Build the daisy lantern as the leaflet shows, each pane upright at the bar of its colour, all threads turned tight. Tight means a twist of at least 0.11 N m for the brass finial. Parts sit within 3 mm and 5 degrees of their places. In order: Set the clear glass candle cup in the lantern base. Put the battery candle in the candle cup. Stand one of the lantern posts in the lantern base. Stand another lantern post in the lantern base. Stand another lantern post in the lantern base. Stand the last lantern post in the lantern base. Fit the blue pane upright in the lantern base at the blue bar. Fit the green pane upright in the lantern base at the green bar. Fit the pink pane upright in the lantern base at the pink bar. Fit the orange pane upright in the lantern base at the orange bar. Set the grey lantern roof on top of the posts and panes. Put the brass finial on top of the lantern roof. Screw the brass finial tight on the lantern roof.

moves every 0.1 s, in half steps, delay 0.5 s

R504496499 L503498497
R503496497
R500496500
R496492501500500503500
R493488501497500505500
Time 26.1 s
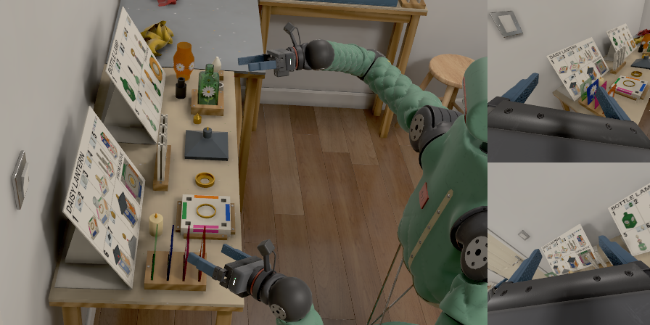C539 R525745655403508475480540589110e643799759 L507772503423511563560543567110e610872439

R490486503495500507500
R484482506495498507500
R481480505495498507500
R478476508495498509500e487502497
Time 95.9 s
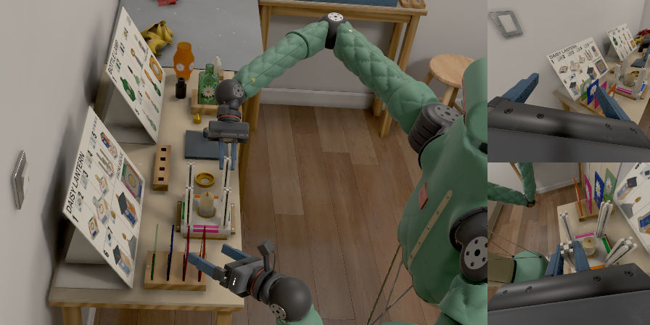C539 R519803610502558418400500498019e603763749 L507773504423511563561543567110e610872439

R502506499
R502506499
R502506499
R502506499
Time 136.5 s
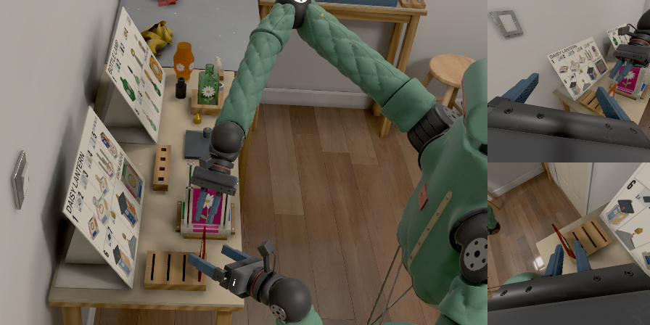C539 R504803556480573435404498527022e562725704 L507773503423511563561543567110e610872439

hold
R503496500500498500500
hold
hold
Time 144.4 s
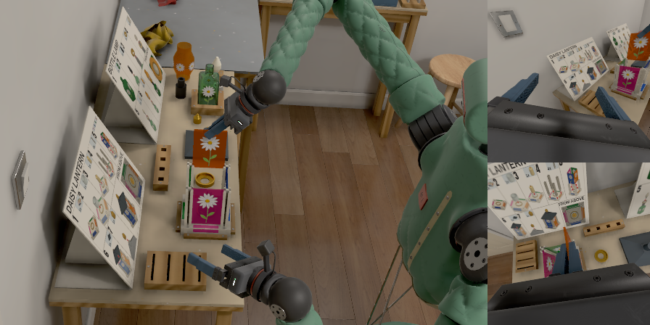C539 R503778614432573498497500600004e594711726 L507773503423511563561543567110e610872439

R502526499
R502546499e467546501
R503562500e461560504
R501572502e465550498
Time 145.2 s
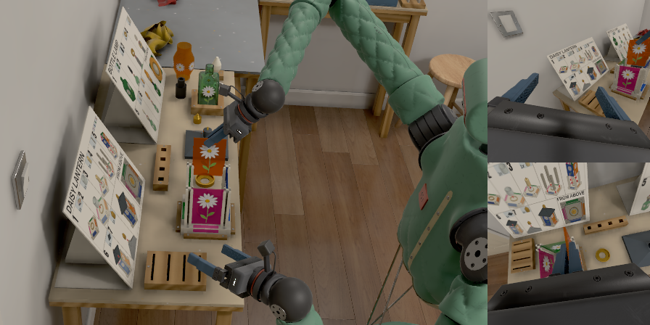C539 R503788613432573498497500600004e589719727 L507773503423511563561543567110e610872439

R502524499
R502514499
R502510499
hold
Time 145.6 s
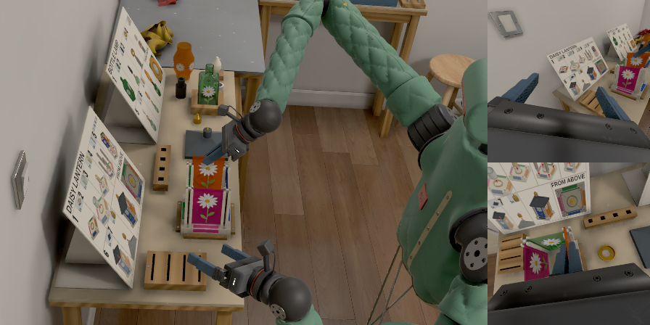C539 R503802613432573498497500600004e585725727 L507773503423511563561543567110e610872439

hold
hold
R500498500500500500514
hold
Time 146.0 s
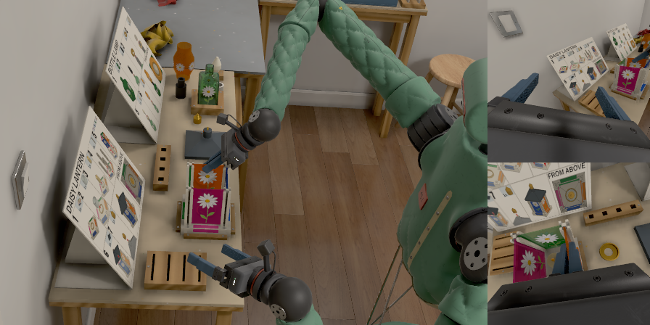C539 R503807613432573498497500600004e583728727 L507773503423511563561543567110e610872439

hold
hold
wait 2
R503484500e498488491
R503468500
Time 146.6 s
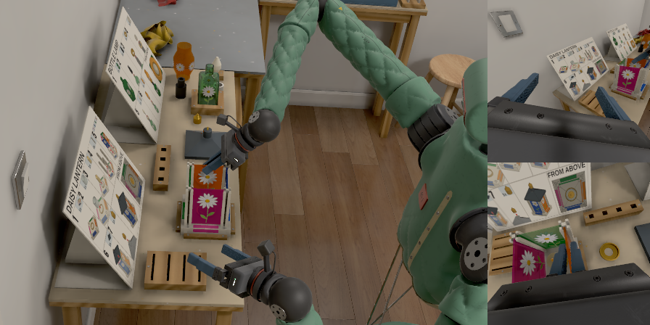C539 R503807614432573498497500600018e583728727 L507773503423511563561543567110e610872439

R504446502
R503436510
R504446536500500503500e536494524
R504468564501500504534e549528545
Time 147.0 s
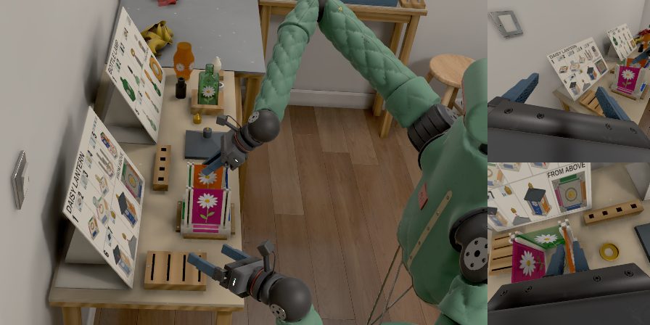C539 R503807613432573498497500600018e583728727 L507773503423511563561543567110e610872439

R507492586501500507500
R504514595499500508500e568586571
R505526600499500508500e572594567
R507532599501500507500e576586559
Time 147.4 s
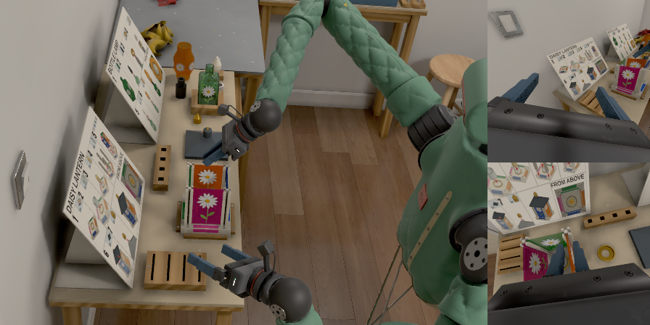C539 R503798615432573498497500600018e587724729 L507773503423511563561543567110e610872439

R508532593501502507500
R506532591501502507500
R506534594501500507500e584580541
R507534596499500508500e585576533
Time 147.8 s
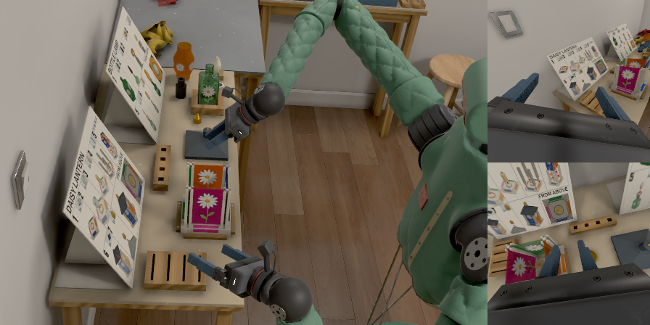C539 R504796634428569498497500600051e606741747 L507772503423511563561543567110e610872439

R507534596499500508500e584560526
R506530591501500507500
R506526579501500507500
R504524567
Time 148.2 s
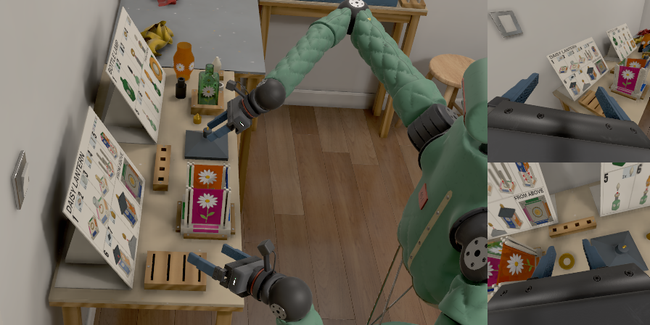C539 R505804655424565498498500600052e626758757 L507772503423511563561543567110e610872438

R503516544500500503500
R503508526
R503500510
R501496502501502502500
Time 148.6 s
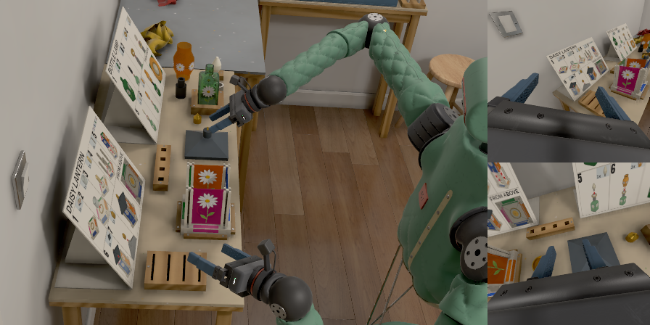C539 R506811673421562498497500600052e640768761 L507772504423511563560543567110e610872439

hold
hold
hold
R499504498
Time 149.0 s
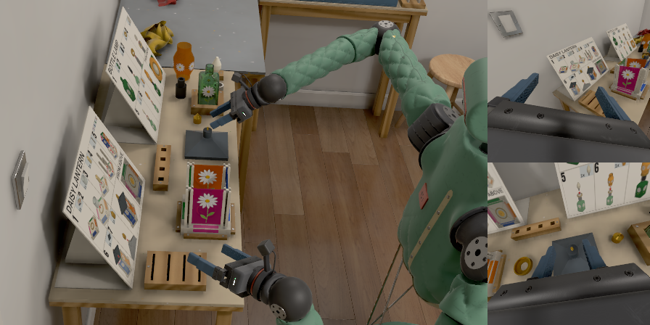C539 R507815684420560498497500600052e650774763 L507773504423511563561543567110e610872439

R496512498
R490528498
R485538497
R483538496
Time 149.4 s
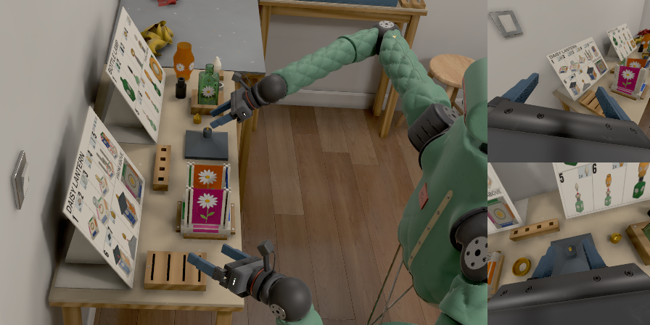C539 R507815685419559499498500600052e650774763 L507773504423511563561543567110e610872439

R486532496
R490522498
R496512498500498500500
hold
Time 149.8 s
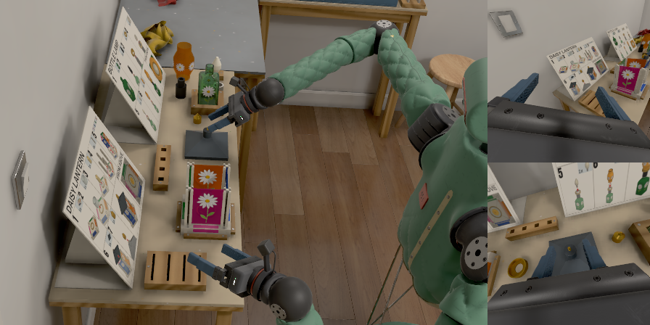C539 R504821685419559499498500600052e647773763 L507773504423511563561543567110e610872439

hold
hold
R502496499500500500460
R502496499500500500460
